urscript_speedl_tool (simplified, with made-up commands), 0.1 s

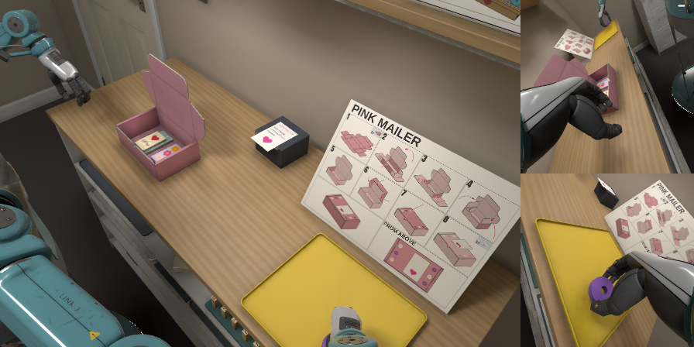R 141 753 292, 0 100 -1, 27 0 96, 49, tips 15 13 124, 22 77 126, 4 77 125. L -534 657 950, 0 100 0, -91 0 41, 39, tips 15 -20 125, 21 -74 125, 4 -74 125. Base. Camera 1630, 0 71 70, 100 0 0

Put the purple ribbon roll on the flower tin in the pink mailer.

right: speedl(in_tool([0.210, 0.156, -0.025, 0.01, -0.01, -0.38]), a=5)
right: rq_move(164)
right: set_thumb([0.000, 0.000, 0.000])
right: set_index([0.000, 0.000, 0.000])
right: set_middle([0.000, 0.000, 0.000])
left: speedl(in_tool([0.000, 0.000, 0.000, 0.00, 0.00, 0.00]), a=5)
left: rq_move(150)
left: set_thumb([0.000, 0.000, 0.000])
left: set_index([0.000, 0.000, 0.000])
left: set_middle([0.000, 0.000, 0.000])
set_base([0.000, 0.000, 0.00])
